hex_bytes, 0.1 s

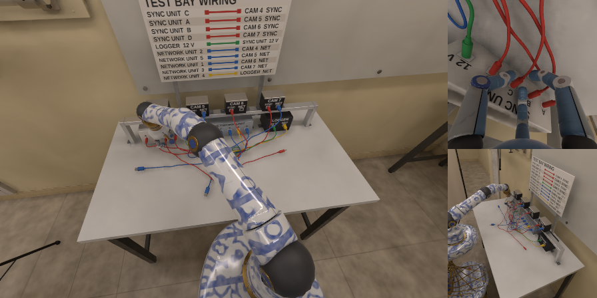R -293 671 622, -4 95 31, -95 6 -31, 28, tips 0 -22 147, 19 11 146, -19 12 146. Base. Head -8 50. Camera 1524, 0 77 64, 100 0 0

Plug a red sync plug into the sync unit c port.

88381A77C800800800BDE8007EA8058158077FC8008008008048017FE800800
